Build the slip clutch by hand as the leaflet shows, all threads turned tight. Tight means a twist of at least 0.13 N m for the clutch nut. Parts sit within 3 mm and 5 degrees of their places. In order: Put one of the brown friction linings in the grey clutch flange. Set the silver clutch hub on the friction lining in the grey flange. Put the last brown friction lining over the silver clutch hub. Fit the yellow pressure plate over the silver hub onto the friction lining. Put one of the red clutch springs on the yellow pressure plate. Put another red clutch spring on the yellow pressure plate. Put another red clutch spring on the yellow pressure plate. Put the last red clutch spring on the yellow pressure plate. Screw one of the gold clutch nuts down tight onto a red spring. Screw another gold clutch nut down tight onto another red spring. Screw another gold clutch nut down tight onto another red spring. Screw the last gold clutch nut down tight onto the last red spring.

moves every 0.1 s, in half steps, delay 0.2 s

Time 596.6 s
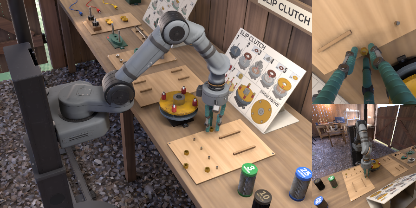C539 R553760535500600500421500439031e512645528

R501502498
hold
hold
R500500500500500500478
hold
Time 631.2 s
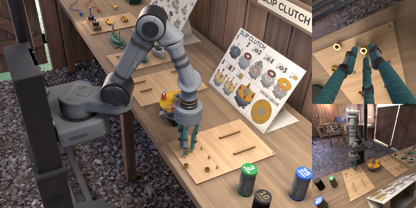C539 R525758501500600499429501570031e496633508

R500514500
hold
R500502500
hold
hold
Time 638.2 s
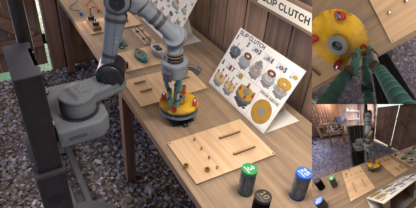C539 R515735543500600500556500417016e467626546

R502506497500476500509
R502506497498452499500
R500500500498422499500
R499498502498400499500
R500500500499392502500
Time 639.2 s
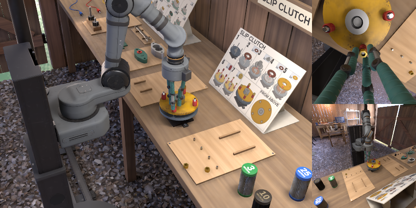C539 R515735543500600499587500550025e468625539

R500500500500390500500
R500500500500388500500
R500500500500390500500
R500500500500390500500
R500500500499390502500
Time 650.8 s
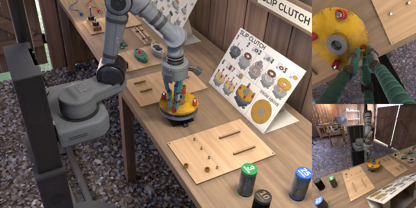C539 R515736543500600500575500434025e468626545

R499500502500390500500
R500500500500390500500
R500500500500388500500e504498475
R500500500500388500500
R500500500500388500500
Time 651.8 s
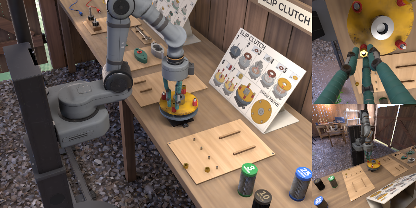C539 R515736543500600500521500598024e469625535

R500500500498390499500
R500500500498390499500
R500500500500390500500
R500500500499388502500
R500500500499390502500
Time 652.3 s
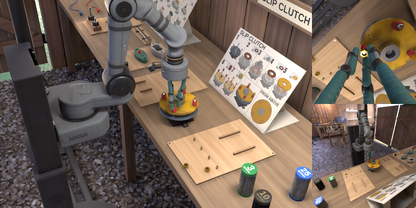C539 R515736543501600500434501575024e470625529

R499500502500390500500
R500500500500390500500
R500500500500390500500
R500500500500388500500
R500500500500388500500
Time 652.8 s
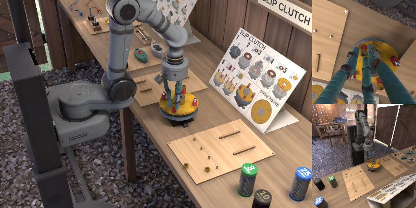C539 R515736543500600500404500471024e472626524

R498500499500390500500
R500500500500398500500
R500500500500434500500
hold
hold
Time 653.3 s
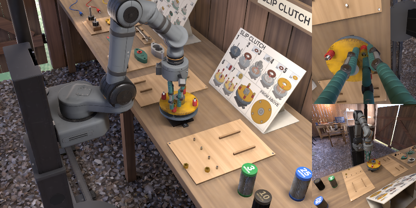C539 R515736543500600500456500410024e474626521

hold
R500500500500524500488
R500500500500552500500
R500500500500580500500
R502500501500600500500
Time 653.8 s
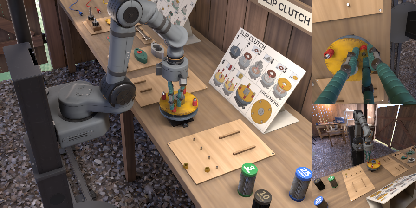C539 R515736543500600500434500425019e473626521

R500500500500610500500
R500498500502610501500
R500498500502612501504
R501498498500612500500
R501498498500612500500
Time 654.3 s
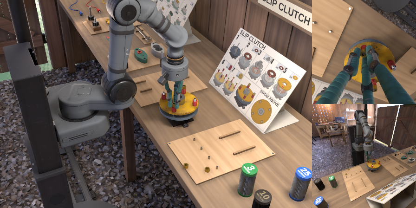C539 R515736543499600500402499517017e472626525

R501498498501612498500
R501498498501610498500
R501498498500612500500
R501498498500612500500
R501498498500610500500
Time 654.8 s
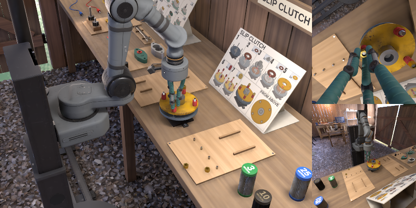C539 R515736543500600500456500590017e470625530

R501498498501610498500
R501498498501612498500
R501498498500612500500
R501498498500612500500
R501498498500610500500
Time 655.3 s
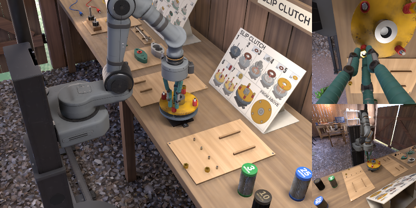C539 R515736543500600500565500576016e469625536

R502498497500610500500
R502498497501610498500
R502498497501610498500
R502498497500610500500
R502498497500610500500
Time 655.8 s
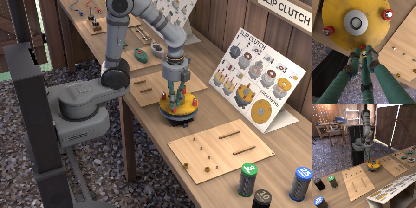C539 R515736543500600501599500483016e468626541

R502498497500610500500
R502496497500604500500
R502496497500566500500
hold
hold
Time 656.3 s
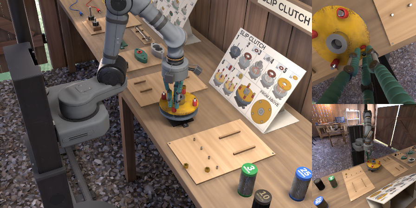C539 R515736543500600500555501417016e468626545

hold
R502496497498492499510
R502496497498480499508
R502498497498444499500
R500500500500408500500
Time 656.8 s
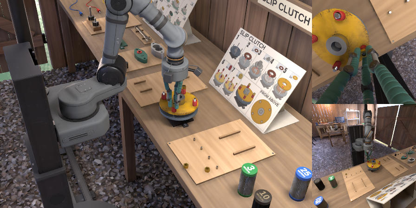C539 R515735543500600500560500420022e467626545

R499500502500392500500
R499500502500390500500
R499500502498390499500
R500502500498392499500
R500500500499390502500
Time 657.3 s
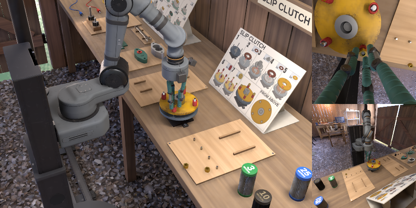C539 R515736543501600500599499513025e467625541

R500500500499390502500
R500500500500392500500
R499500502500392500500
R499500502500390500500
R500500500500392500500
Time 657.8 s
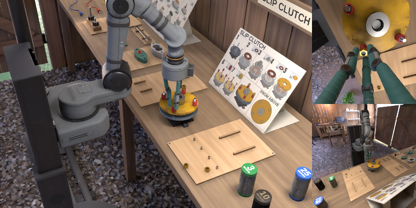C539 R515736543500600499539500592025e468625536

R500500500500392500500
R500500500499390502500
R500500500499390502500
R500500500500392500500
R500500500500390500500
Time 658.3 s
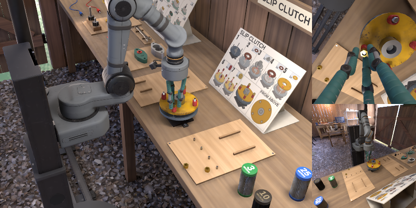C539 R515736543500600499450501587025e470625531

R498500499500392500500
R500500500500390500500
R500500500500398500500
R500500500500436500500
R500500500500478500500
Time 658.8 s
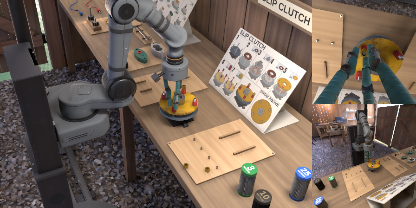C539 R515736543500600500400500497025e471625526

hold
hold
R500500500500508500484
R500500500500520500500
R500500500500556500500
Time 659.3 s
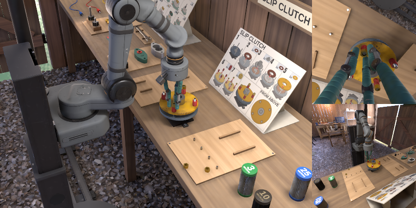C539 R515736543500600500400500497023e471625525

R500500500502590501500
R501500498502608501500
R501500498500610500500
R501500498500612500500
R501500498500610500500
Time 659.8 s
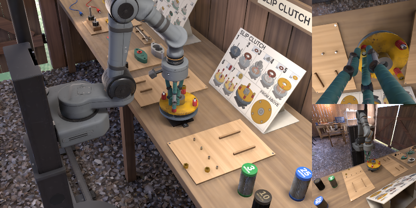C539 R515736543500600500427500568016e470625529

R501500498500610500500
R501500498500610500500
R501500498500612500500
R501500498501610498500
R501500498501610498500
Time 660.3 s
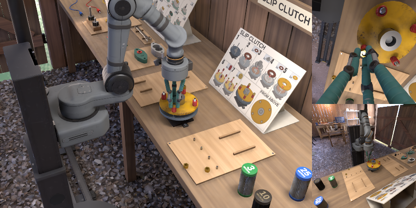C539 R515736543500600500532501595016e469625535

R501500498501612498500
R502500497500612500500
R502500497502610501500
R502500497501610498500
R502500497501612498500
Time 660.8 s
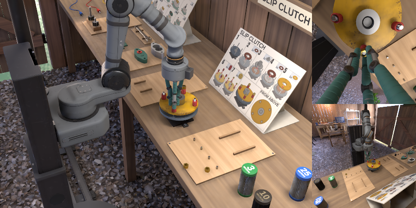C539 R515736543499600500598501520016e468626540

R502500497500612500500
R502500497500612500500
R502500497500612500500
R502500497500604500500
R502500497500568500500
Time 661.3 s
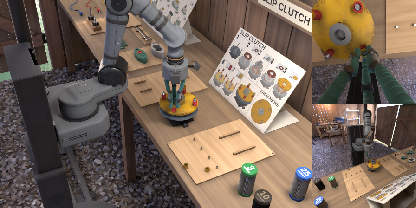C539 R515736543500600500569500427016e468626545

hold
hold
hold
R502500497498504499514
hold
hold
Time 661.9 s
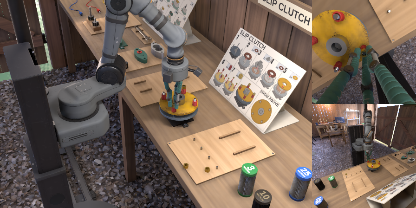C539 R515736543500600500553500415017e467626546

hold
hold
hold
R501488496500488500500
R501466488499464502500
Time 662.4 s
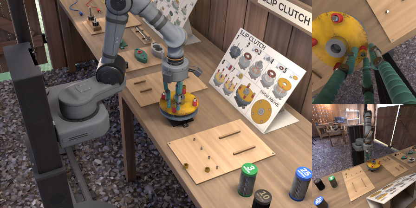C539 R515736543500600500552500415031e467626546

R504464471495438504500
R511482446488416506500e509498472
R514504431484402508500
R517518428483398512500
R513526432485400516500
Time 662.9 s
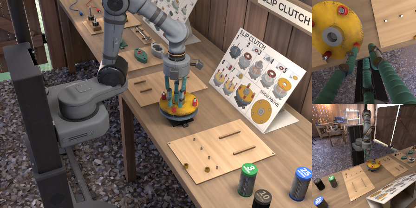C539 R517731532498600492592498461031e468626541

R513530432486400519500
R513530432487400520500
R515528434488400523500
R515528434488402526500
R513530432488404529500
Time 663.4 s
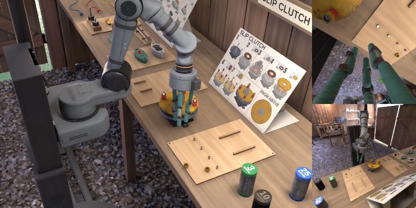C539 R520738514495597477584517552031e480627534

R513530432489404534500
R515528434490406537500
R514528438491410536500
R510526443492418534500
R507518458494442525500
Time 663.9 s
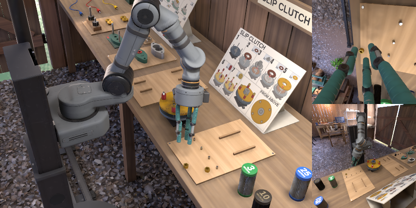C539 R524746495491592462504538592031e494632527

R504506481497474510500
hold
hold
hold
hold
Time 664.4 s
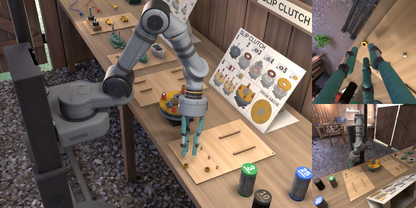C539 R525749490491590458475539589031e497633525

R498512493517500498500
R495524486532500494500
R493526480538500493500
R494526481540500493500
R498526483539500492500
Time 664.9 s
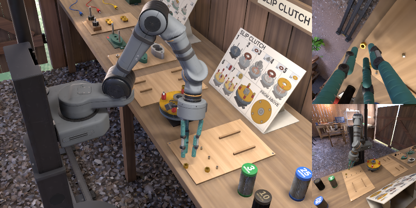C539 R524753488494597475477523594031e495633515

R496526482536500492500
R497524488525500494500
R501522496
R502518501
R502514501
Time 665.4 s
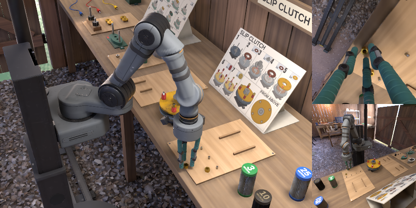C539 R523759484500600500477500597031e496635498

hold
R498502499
hold
hold
R500500500500500500478
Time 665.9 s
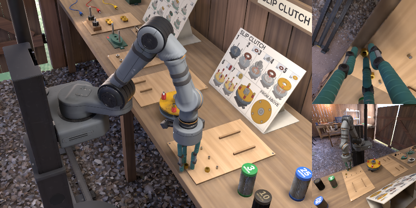C539 R523761485500600500477500597031e497635497

hold
hold
hold
hold
hold
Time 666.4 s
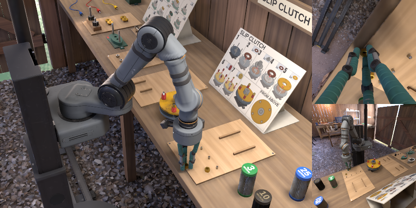C539 R523761485500600500477500597017e497635497

hold
hold
R500496500500498500500
R499472502500490500500
R498446509500478500500
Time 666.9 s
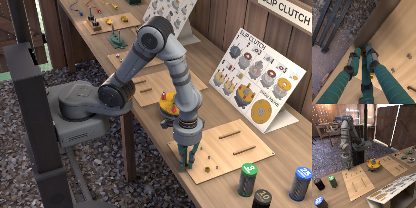C539 R523761485500600500477500597016e497635497

R492434534500450500500
R486434562500424500500
R479444584499412502500
R475454596499410502500
R474460601500410503500
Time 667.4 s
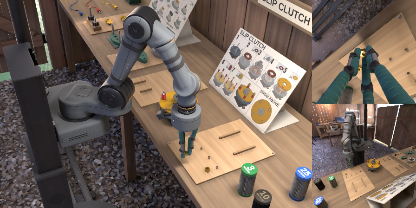C539 R521746494501600499438501578016e481628508

R476460602500410503500
R474460601502410501500
R473462602502410501500
R475468604500410503500
R475474606500408503500
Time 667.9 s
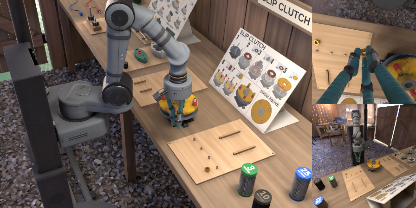C539 R514734523501600499400501498016e466625517

R474484608502408501500
R474490605502412501500
R473496602502414501500
R476500599502418501500
R479502584502430501500
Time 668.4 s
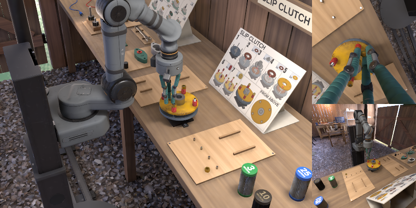C539 R508730551501600499435500424016e465625524

R485502566502446501500
R491502538502470501500
hold
R500500500503498500500
hold
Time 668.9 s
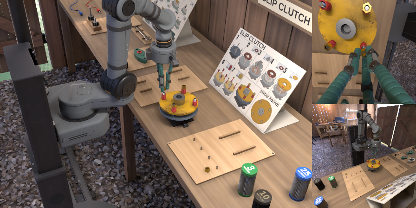C539 R505730565500600499470499405016e469625531

hold
R500512500500466500500
R501522498498436499500
R501524498500452500500
R500518500500482500500
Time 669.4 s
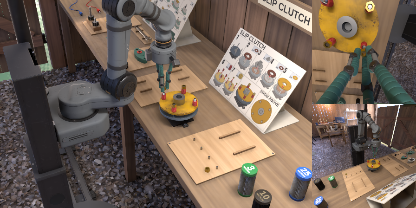C539 R505732565500600500487500401016e470626531

R500510500500496500500
hold
hold
R500506500500548500500
R500506500502594501500
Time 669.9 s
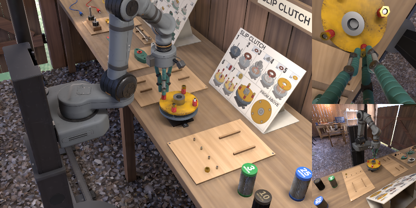C539 R505734565500600500503500400016e471626531

R500506500502612501500
R500506500500614503500
R500506500500614503500
R500506500502612501500
R500506500500612500500
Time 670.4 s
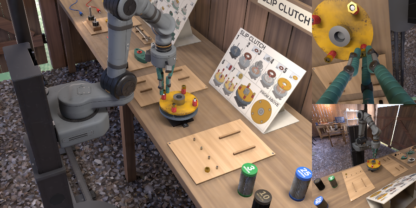C539 R505734565500600500420500441016e469625534

R500506500500612503500
R500506500500614503500
R500506500502614501500
R500506500500614500500
R500506500500614500500
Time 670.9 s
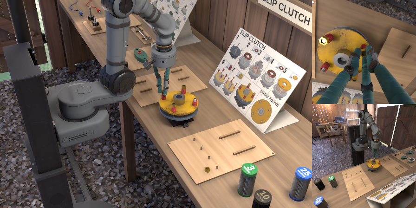C539 R505735565500600500408500539016e466625538

R500506500502612501500
R501506498502614501500
R501506498502614501500
R501506498500612500500
R501506498500614500500
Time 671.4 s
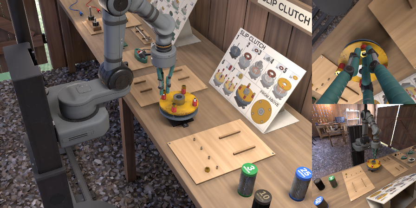C539 R505735565500600500477500597016e463625543

R501506498502614501500
R501506498502614501500
R501506498500614500500
R503506500500614500500
R503506500500614500500
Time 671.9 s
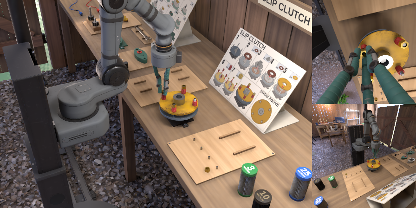C539 R505735565500600500573500569016e460625548

R503506500500614500500
R503506500500614500500
R503506500500612500500
R503506500502606501500
R501506498500566500500
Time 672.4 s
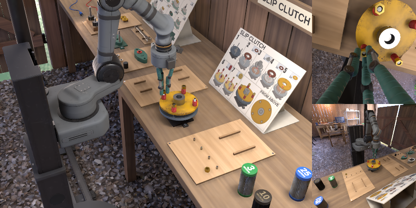C539 R505735565500600500592500462016e459626553

R501506498500524500500
R501506498500506500500
hold
R503506500500498500510
R503506500500476500509
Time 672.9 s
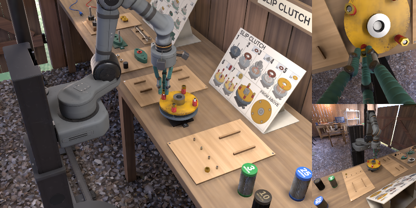C539 R505735565500600500577500437016e458626554

R501504498498450499500
R501500498498422499500
R498498499500402500500
R500500500500392500500
R500500500500390500500
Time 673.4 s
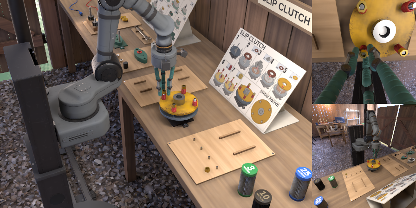C539 R505735565500600500599500487025e459625552

R500500500500390500500
R500500500500390500500
R500500500500390500500
R500500500500390500500
R500500500500390500500
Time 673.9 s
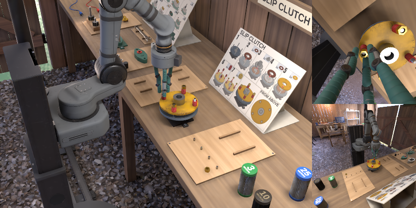C539 R505735565500600500569500572025e461625548

R500500500500388500500
R500500500500388500500
R500500500500390500500
R500502500500390500500
R500502500500388500500
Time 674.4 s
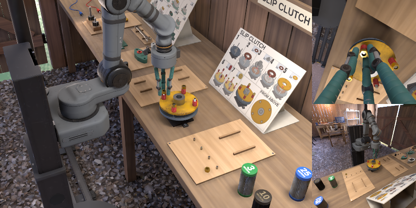C539 R505735565500600500462500593025e464625542

R499500502500390500500
R499498502500390500500
R500500500498390499500
R500500500498388499500
R500500500500388500500
